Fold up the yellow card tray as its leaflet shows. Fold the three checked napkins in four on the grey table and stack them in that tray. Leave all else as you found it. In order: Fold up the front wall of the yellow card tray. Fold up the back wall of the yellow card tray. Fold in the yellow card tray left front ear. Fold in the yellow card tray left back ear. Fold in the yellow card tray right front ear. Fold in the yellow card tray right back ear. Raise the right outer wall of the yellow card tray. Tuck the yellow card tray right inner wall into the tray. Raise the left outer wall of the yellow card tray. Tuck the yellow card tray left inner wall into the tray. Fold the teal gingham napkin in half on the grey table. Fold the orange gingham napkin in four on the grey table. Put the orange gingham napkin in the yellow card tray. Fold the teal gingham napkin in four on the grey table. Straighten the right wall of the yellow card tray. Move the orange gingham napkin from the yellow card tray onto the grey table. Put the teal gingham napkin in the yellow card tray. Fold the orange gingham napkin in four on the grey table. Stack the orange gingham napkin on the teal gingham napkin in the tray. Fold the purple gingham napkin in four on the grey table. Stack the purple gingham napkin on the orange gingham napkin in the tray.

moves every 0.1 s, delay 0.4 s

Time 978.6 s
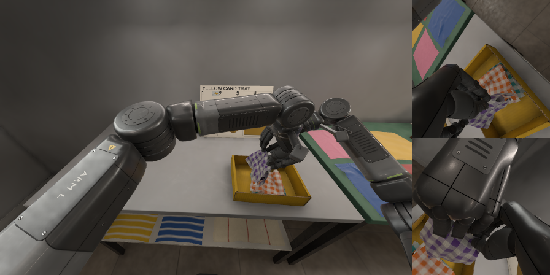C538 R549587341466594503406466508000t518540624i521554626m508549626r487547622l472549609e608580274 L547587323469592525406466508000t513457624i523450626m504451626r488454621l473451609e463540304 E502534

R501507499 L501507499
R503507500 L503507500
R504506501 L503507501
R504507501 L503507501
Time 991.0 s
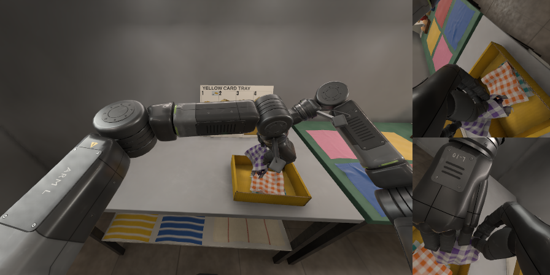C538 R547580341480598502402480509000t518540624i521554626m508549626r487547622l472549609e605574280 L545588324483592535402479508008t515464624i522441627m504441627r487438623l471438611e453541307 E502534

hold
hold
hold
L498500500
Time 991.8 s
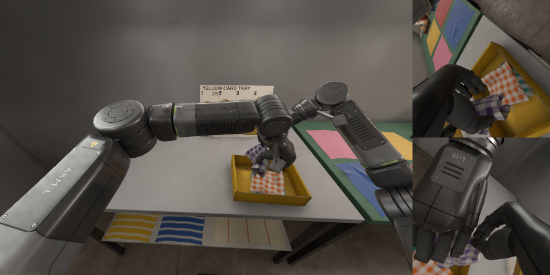C538 R547580341480598501402480509000t518540624i521554626m508549626r487547622l472549609e605574280 L545588324483592535402479508045t515483625i521424625m504423625r488424622l473421609e453541307 E502534

L496505502
L497505501
L497504501
L497504501
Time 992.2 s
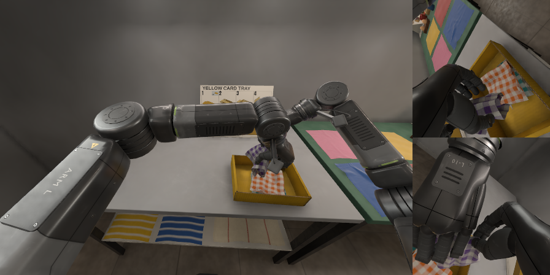C538 R547580341480598501402480509000t518540624i521554626m508549626r487547622l472549609e605574280 L545590325483592535402479508045t515483625i521424625m504423625r488424622l473421609e452542307 E502534

L497504501
L498503501
L498501500
hold
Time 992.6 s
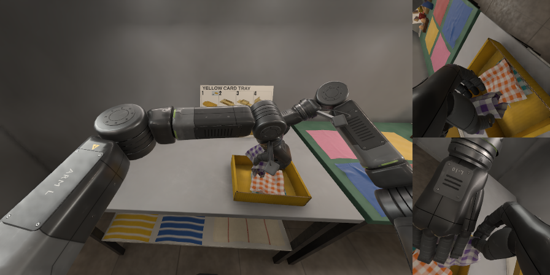C538 R547580341480598501402480509000t518540624i521554626m508549626r487547622l472549609e605574280 L544592326483592535402479508045t515483625i521424625m504423625r488424622l473421609e451543307 E502534

hold
hold
hold
hold
L499499499t500495500i500503500m500503500r500503500l500503500
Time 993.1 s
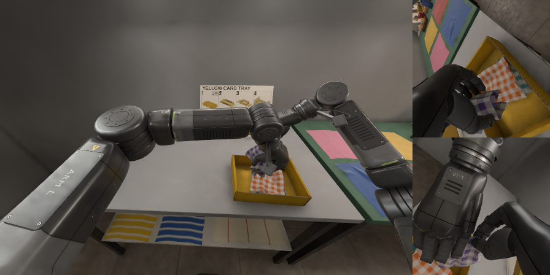C538 R547580341480598501402480509000t518540624i521554626m508549626r487547622l472549609e605574280 L544593327483592535402479508045t515483625i521424625m504423625r488424622l473421609e451544308 E502534

L499500500t500493500i500505500m500505500r500505500l500505500
L498500500i500505500r500505500l500505500
L498500500t500495500i500505500m500505500r500505500l500505500
L498500500t500495500i500505500m500505500r500505500l500505500
L498500500i500505500m500505500r500505500l500505500
L498500500t500495500i500505500m500505500r500505500l500505500
Lt500495500i500505500m500505500r500505500l500505500
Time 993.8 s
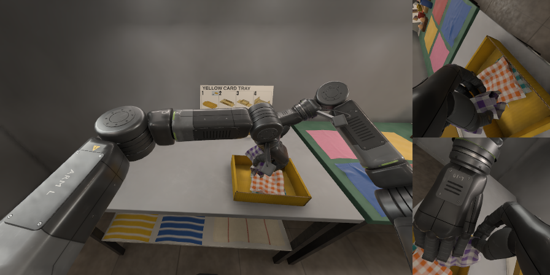C538 R547580341480598501402480509000t518540624i521554626m508549626r487547622l472549609e605574280 L544594327483592535402479508035t515477625i521428625m504428625r488428622l473426609e451544308 E502534

Lt500495500i500505500m500505500r500505500l500505500
Lt500495500i500505500m500505500r500505500l500505500
Lt500495500i500505500m500505500r500505500l500505500
Lt499495500i500505500m500505500r500505500l500505500
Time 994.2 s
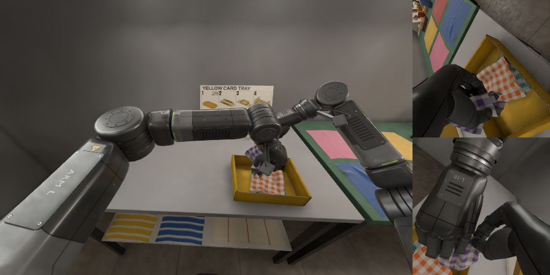C538 R547580341480598501402480509000t518540624i521554626m508549626r487547622l472549609e605574280 L543594327483592535402479508024t515472625i521434625m504434625r488434622l473432609e450545308 E502534

Lt499495500i500506500m500505500r500505500l500505500
Lt500495500i500506500m500505500r500505500l500505500
Lt500494500i500506500m500505500r500506500l500505500
Lt500494500i500507499m500505500r500506500l500505500
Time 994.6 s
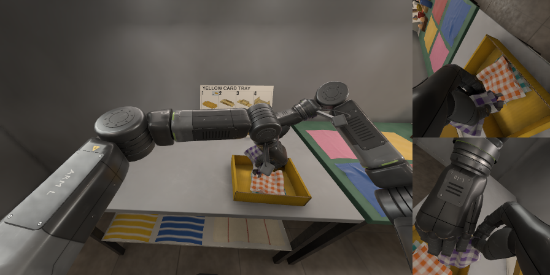C538 R547580341480598501402480509000t518540624i521554626m508549626r487547622l472549609e605574280 L543594327483592535402479508011t516466625i521440626m504440625r488440622l473438609e450545308 E502534

Lt500492499i500508498m500506500r500506500l500505500
Lt500496499m500506500r500505499l500505500
Lt501488496i499507497m500504498l500504500
Lt503473489i498514494m501507495
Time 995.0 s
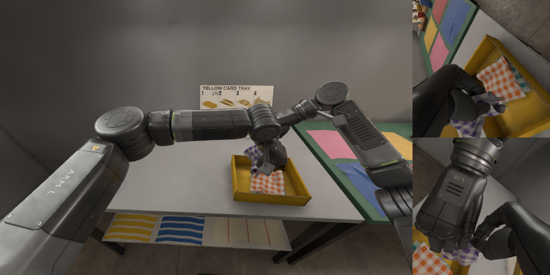C538 R547580341480598501402480509000t518540624i521554626m508549626r487547622l472549609e605574280 L543594327483592535402479508002t515462626i521446627m504446626r488447622l473445609e450545308 E502534

Lt505459481i497521491m501510494
Lt506456477i497524489m501512493
hold
hold
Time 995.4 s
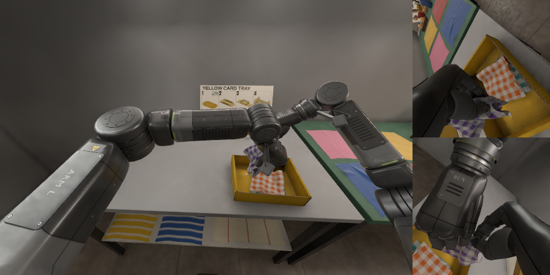C538 R547580341480598501402480509000t518540624i521554626m508549626r487547622l472549609e605574280 L543594327483592535402479508000t514463626i522448626m504448627r488453621l473450609e450545308 E502534

hold
hold
hold
hold
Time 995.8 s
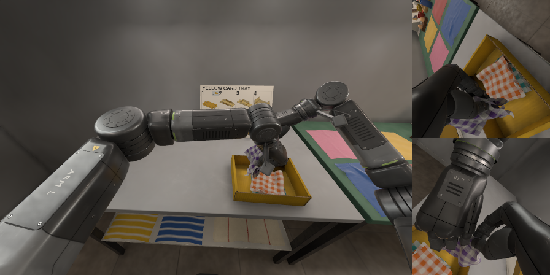C538 R547580341480598501402480509000t518540624i521554626m508549626r487547622l472549609e605574280 L543594327483592535402479508000t513460625i521448626m505448626r488453621l473451609e450545308 E502534

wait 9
R499499499 L499498498500501500500
R498501499501500501500 L499498496499501501500
R498503500501501501500 L500497495499501501500
R498504500500502501500 L500496494499501501500
R499504500500503501500 L500495494498502501500
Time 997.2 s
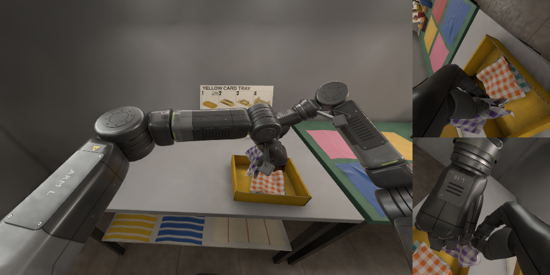C538 R547581341480598501402480509000t518540624i521554626m508549626r487547622l472549609e605574280 L543594327483592535402479508000t513460625i521448626m505448626r488453621l473451609e450545308 E502534

R499505500500502502500 L500495493498502502500
R499506500500502502500 L500496494498501502500
R498506500 L500496494498501502500
R498505499501501501500 L499496495498499502500r500501500
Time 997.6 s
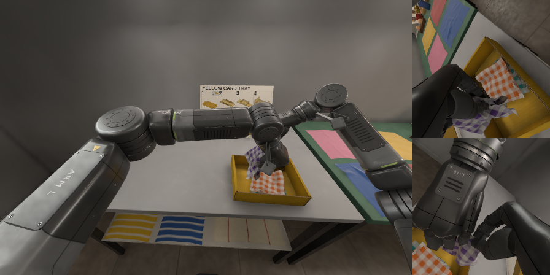C538 R546582342478598502403478510000t518540624i521554626m508549626r487547622l472549609e605576279 L543594326483592534403478510000t513460625i521448626m505448626r488453621l473451610e451545308 E502534

R498505499501499502500 L499496495498498502500
R499505499501499502500 L500497496498498502500
R499506499500498502500 L501497496498498502500
R499505499501498502500 L500497496499498503500
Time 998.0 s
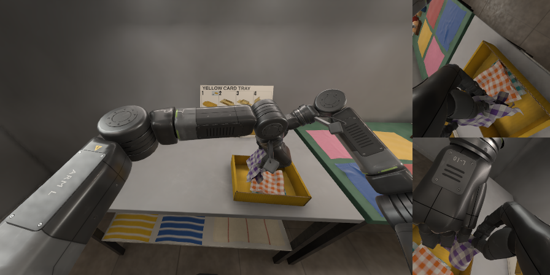C538 R546584342476597502404476512000t518540624i521554626m508549626r487547622l472549609e606578277 L544593324481593532404476512000t513460625i521448626m505448626r487452622l473451610e453544307 E502534

R499506499501498502500e501502498 L500496496499498503500
R499505499501499502500 L500496496499498502500
R499505499500499502500 L500496496499498501500
R499504500500499502500 L499497496499498501500
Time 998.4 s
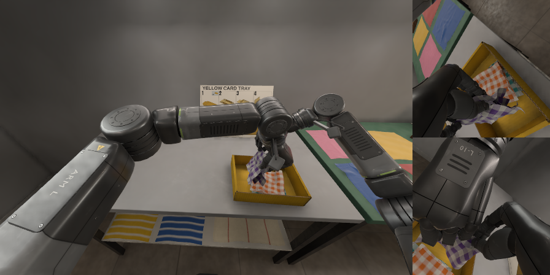C538 R546587342474596503404473511000t518540624i521554626m508549626r487547622l472549609e606579276 L544592323477593528404473511000t513460625i521448626m505448626r487451623l472451610e455543307 E502534

R499503500 L500497497
hold
R499501500 L500497497500500500500
R499500500501500500500 L499497497
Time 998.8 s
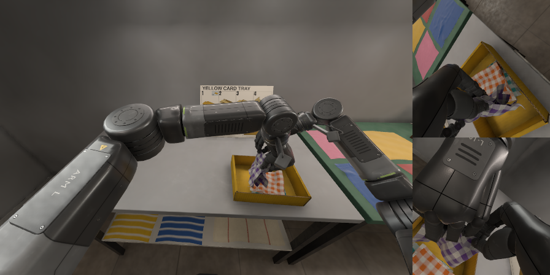C538 R546589341471596503405471509000t519540624i521554626m508549626r487547622l472549609e607581275 L544591322474593526405470509000t513460625i521448626m505447626r487450623l472450610e457542306 E502534

Lr502508496
hold
hold
hold
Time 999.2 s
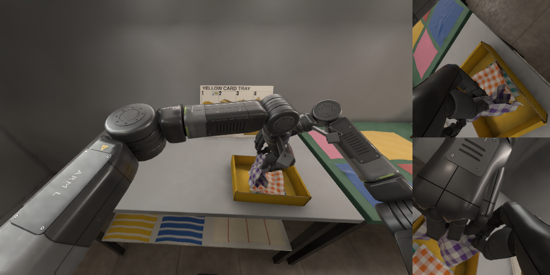C538 R546590341469595502405469508000t519540624i521554626m508549626r487547622l472549609e606581275 L544591322472593525405469508000t512460625i521448626m505447627r487449623l472451610e458542306 E502534

hold
L499499498
L499500498501500500500
L499502499
L499503499
L498505499502500500500
L498505499
L498506500
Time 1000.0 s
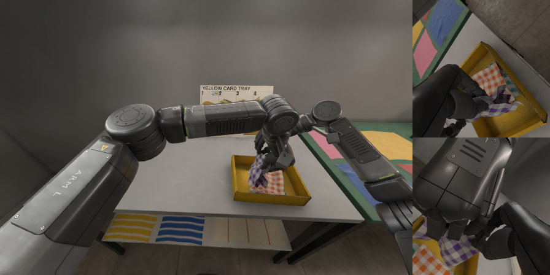C538 R546590341469595502405469508000t519540624i521554626m508549626r487547622l472549609e607581275 L544592322472593525405469508000t512460625i521448626m505447627r487451623l473451610e458543306 E502534

L498506501501500499500
L498506501
L498505500502500500500e501500500
L498504500e501499500
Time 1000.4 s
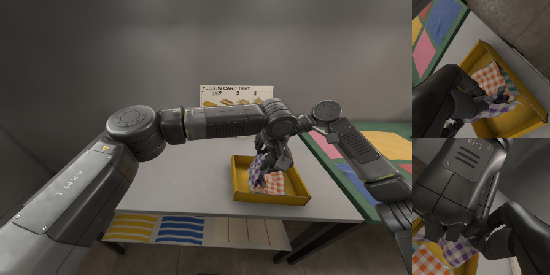C538 R546590341469595502405469508000t519540624i521554626m508549626r487547622l472549609e607581275 L544594322472592526405469508000t512460625i521448626m505447627r487453622l473451609e457543306 E502534

L499502500e501498499
hold
hold
hold
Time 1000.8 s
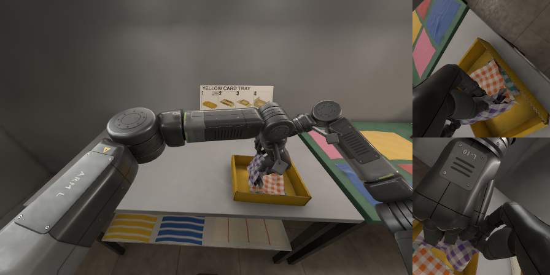C538 R546590341469595503405469508000t519540624i521554626m508549626r487547622l472549609e607582275 L544596323473592527405469508000t513460625i521448626m505447627r488455621l473451609e457545307 E502534

hold
hold
hold
hold
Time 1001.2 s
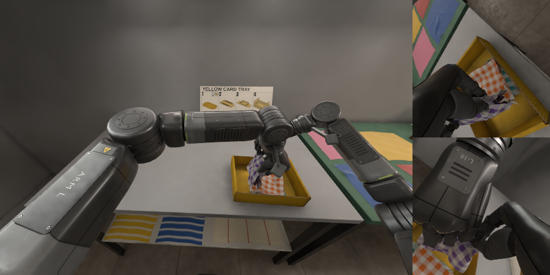C538 R546591342469595503405469508000t519540624i520554626m508549626r487547622l472549609e606582275 L543598324472592528405469508000t513459625i521448626m505447627r488455620l473451609e457545307 E502534

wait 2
L498499499
R498501500 L498500499
R497502500500500501500 L497502499
R496504500 L497503499500500501500
R497504499501500502500 L496503500
R498505499 L497503499501500502500
R500505499500500501500 L498504500
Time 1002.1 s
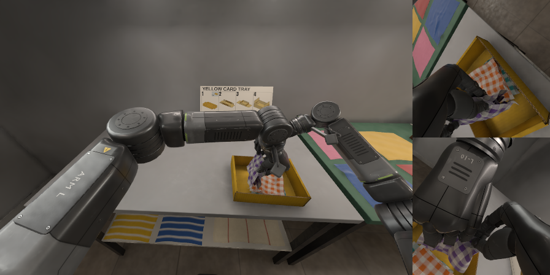C538 R546591342469595503405469508000t519540624i520554626m508549626r487547622l472549609e606582275 L543598324472592528405469508000t513459625i521448626m505447627r488455620l473451609e457545307 E502534

R500504500500500501500 L499504499
R501504499 L499504500500500501500
R502504499 L500504499
R503503499 L501503499
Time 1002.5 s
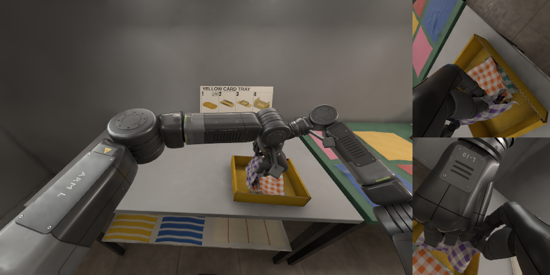C538 R545593342467594503406467508000t519540624i520554626m508549626r487547622l472549609e606583274 L542600324471591528406468508000t513459625i521448626m505447627r488455620l473451609e457545307 E502534

R504503499 L502503498500501500500
R504503499500501500500 L503502498
R504503499 L503502498
R504502499 L503502499
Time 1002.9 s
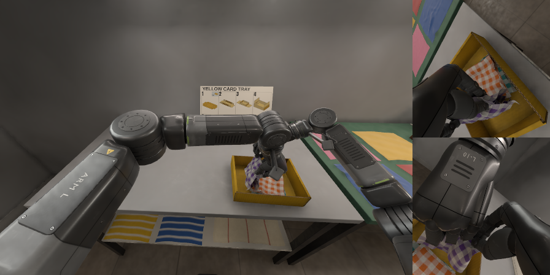C538 R545595342466594503406466508000t519540624i520554626m508549626r487547622l472549609e606585274 L542602324469591528406466508000t513459625i521448626m505447627r488455620l473451609e458546307 E502534

R504502499 L503502499
R504503499 L503502499
R504503499 L503502499
R504503499500501500500 L503502498500501500500
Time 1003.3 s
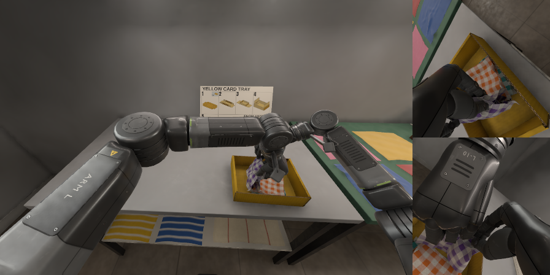C538 R547597342466594503406466509000t519540624i520554626m508549626r487547622l472549609e607585273 L544603324469591529406466509000t513459625i521448626m505447627r488455621l473451609e459547306 E502534

R504503498 L503502498
R504503498 L503502498
R503502499 L503502499
R503502499500501499500 L503502499
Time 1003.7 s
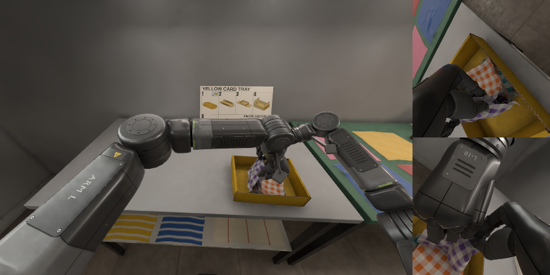C538 R549599342466594503406466509000t519540624i520554626m508549626r487547622l472549609e608586272 L545605324469591529406466509000t513459625i521448626m505447627r488455621l473451609e461548306 E502534

R504503499 L502502499501501499500
R504503498 L503502498
R504503499 L503502498
R504502499 L503502498
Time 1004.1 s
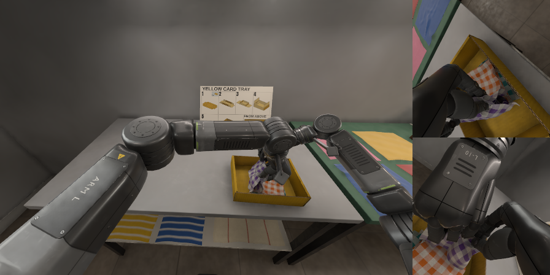C538 R551600342466594503407466510000t519540624i520554626m508549626r487547622l472549609e608586271 L547606324470591529407466510000t513459625i521448626m505447627r488455621l473451609e462549306 E502534

R504503499500501499500 L502502499500501499500
R504503498 L502502499
R503503498 L503502498
R504502499 L503501498
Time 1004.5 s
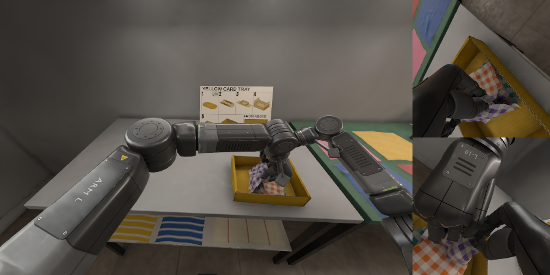C538 R553602341467594504406466510000t519540624i520554626m508549626r487547622l472549609e609586269 L549607324471591529406466510000t513459625i521448626m505447627r488455621l473451609e464550305 E502534

R504503499501501500500 L503501498
R504503499 L503502499500501500500
R503503498500501499500 L503502498
R503503499 L503502498500501499500
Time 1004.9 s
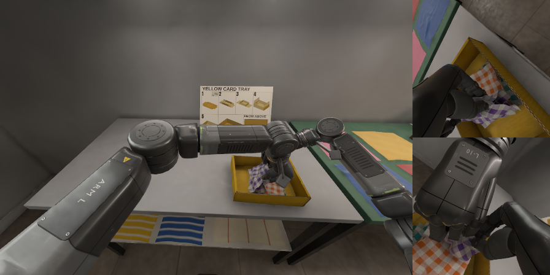C538 R555603341467594504406467511000t519540624i520554626m508549626r487547622l472549609e610587268 L550609324471591530406467511000t513459625i521448626m505447627r488455621l473451609e465551305 E502534

R503502499 L502501498
R503502499 L501501499
hold
hold
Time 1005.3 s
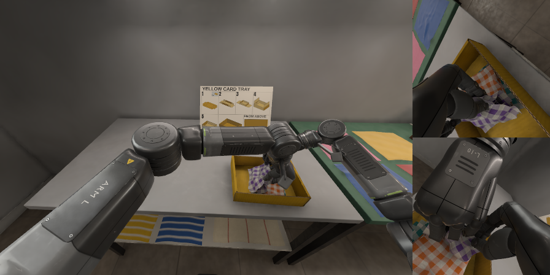C538 R557605341467594505406467512000t519540624i520554626m508549626r487547622l472549609e610587267 L552610324472591529406467512000t513459625i521448626m505447627r488455621l473451609e467552304 E502534

L499498498
hold
hold
hold
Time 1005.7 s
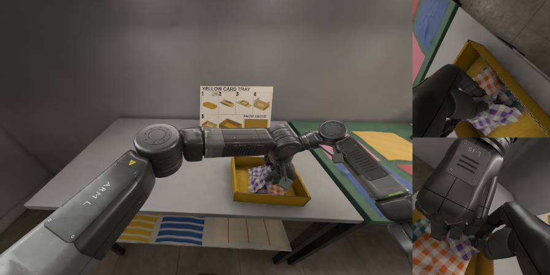C538 R558606341468595504406468512000t519540624i520554626m508549626r487547622l472549609e611587267 L553611324472591530406468513000t513459625i521448626m505447627r488455621l473451609e467553304 E502534

L499499499
R501500499500501499500 L500500498500501499500
R502502498 L502502498
R503503498500502499500 L503502498500501499500
R503503498 L503502499500501499500
R503503498500502499500 L503502499500502499500
R503503498500501498500 L502503499500502498500
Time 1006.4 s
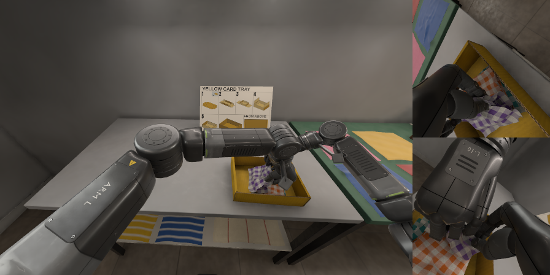C538 R558606341468595504406468513000t519540624i520554626m508549626r487547622l472549609e611587266 L553611323473592530406468514000t513459625i521448626m505447627r488454621l473451609e467553304 E502534

R503503498500501498500 L503503498
R503503498500502499500 L502502499501501498500
R503503498500502499500 L503502498
R504503498 L502502499500502499500
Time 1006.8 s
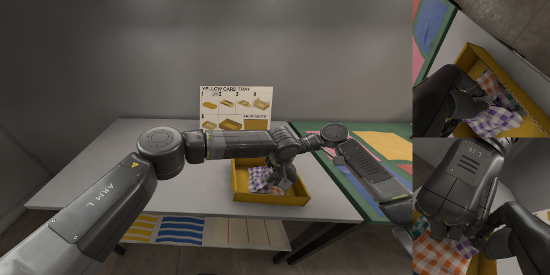C538 R560608340470595505406469516000t519540624i520554626m508549626r487547622l472549609e612587265 L555613323475592530406469516000t513459625i521448626m505447627r488455621l473451609e468555304 E502534

R504503498500501498500 L503503498500502499500
R504503498500502498500 L503502499500501498500
R503502498 L503502499500501498500
R503502498500501499500 L503502499500501498500
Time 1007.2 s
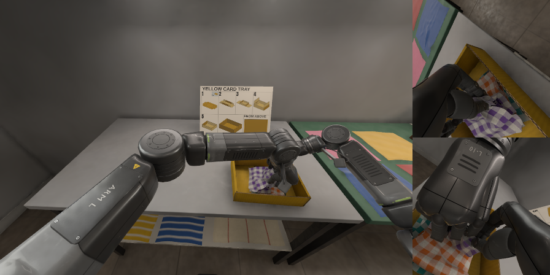C538 R562610340471596505406471517000t519540624i520554626m508549626r487547622l472549609e613587263 L557614323477592531406471517000t513459625i521448626m505447627r488455621l473451609e469556304 E502534

R503503498500501498500 L503502498500501498500
R504503498500501497500 L503501498500501498500
R504502498500501497500 L503501499500501498500
R504501499499501498500 L503501499499501498500
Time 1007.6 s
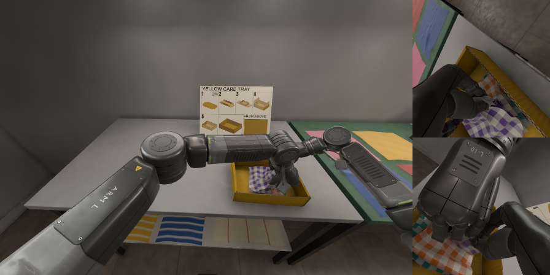C538 R564611339473596505406473519000t519540624i520554626m508549626r487547622l472549609e613587262 L558616323480593531406473519000t513459625i521448626m505447627r488455621l473451609e469558303 E502534

R504502499499501498500 L503501499499501497500
R504502499500501498500 L502501498
R504502498500501497500 L502501498500501498500
R504502498 L503501498500501498500
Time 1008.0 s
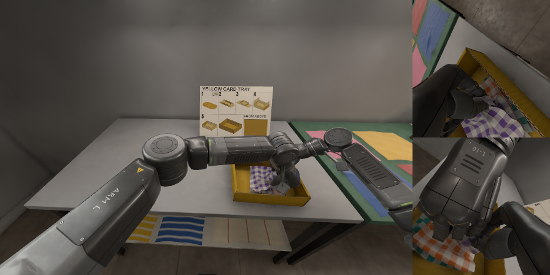C538 R566613339476597505405476521000t519540624i520554626m508549626r487547622l472549609e614587261 L560617323482594530405475521000t513459625i521448626m505447627r488455621l473451609e470559303 E502534

R503502498500501498500 L503501499500501497500
R503502499500501498500 L502501499
R502501499 L501500499
L500499499500500499500e502498500
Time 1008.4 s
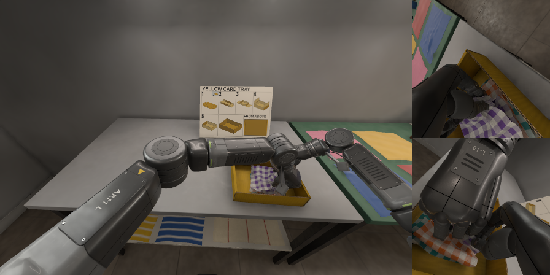C538 R568614339479598505405479522000t519540624i520554626m508549626r487547622l472549609e615587261 L562618323486594530405478523000t513459625i521448626m505447627r488455621l473451609e470561303 E502534

R500499499500500499500e503497500
hold
hold
hold
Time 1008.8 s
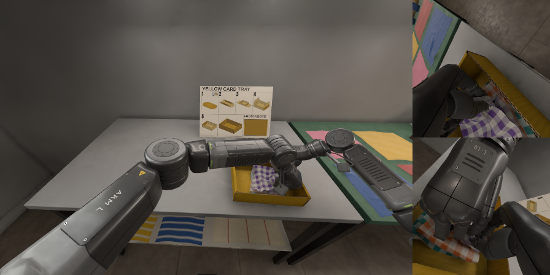C538 R569615338481598505405481523000t519540624i520554626m508549626r487547622l472549609e615586260 L563619323488595529405480523000t513459625i521448626m505447627r488455621l473451609e470562303 E502534

Lt507459478
Rt500528486i499484493m497493496r500504500l499503500 Lt506467484i498518492m500508495r500499500l499497500
Rt498509495i500499498m497504498r500510500l499511501 Lt504490495i500502498m499497498r500492500l497490501
Rt497492500i501512501m498512500r500517500l500517500 Lt503510499i499493499m499489499r499482501l499484500
R499499499t497487501i501511500m499512500r500513500 Lt502515499i499485500m499488499r500485500
Rt497483502i501510500m499515501r500509500l501507499 L499499499t503518500i499483499m500488500
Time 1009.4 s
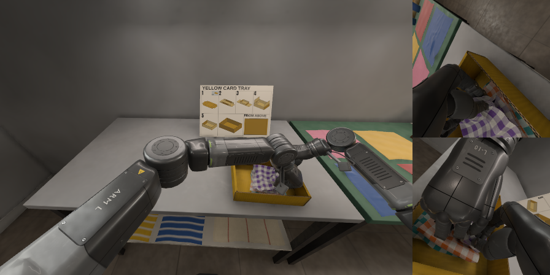C538 R569614338482598505405481523000t519540624i520554626m508549626r487547622l472549609e616585260 L563618323488595529405481524000t513459625i521448626m505447627r488455621l473451609e470561303 E502534

Rt499491501i500504499m499508500r500505500l501504500 Lt500510500i500490500m500495500r500493500l501494499
Rt500498500i500501500m500504500 Lt500502500i500498499
Rl500502500 Li500502500
Rm500499500 Ll500499500
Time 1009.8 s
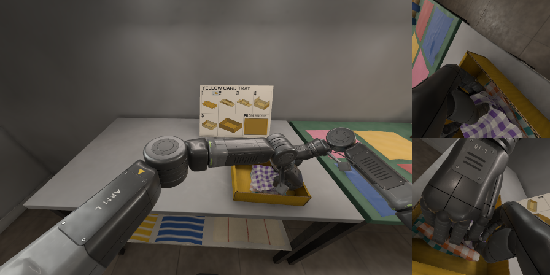C538 R569615338482598505405481523010t516535624i521563626m505559625r487561622l472564610e616585260 L563618322488595529405481523011t515465624i521442625m504438625r487440622l472437610e470561303 E502534

R500499499 L500498498
R500499499500499499500 L502498498500499499500
R501500499500499498500 L503498498500499498500
R500500500499499498500 L503499499500499498500
